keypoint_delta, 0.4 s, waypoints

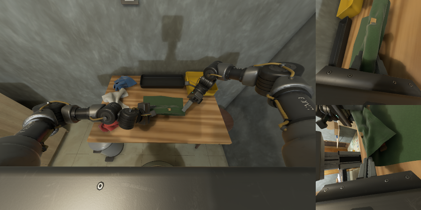R 153 534 340, -63 51 -59, 1 76 64, 2. L -24 547 346, 51 61 60, -1 70 -71, 33. Base. Head 0 55. Camera 602, 0 82 57, 100 0 0

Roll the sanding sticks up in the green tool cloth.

R499500500499475478500527522 L500500500499496504500503497 B500500500 E503499
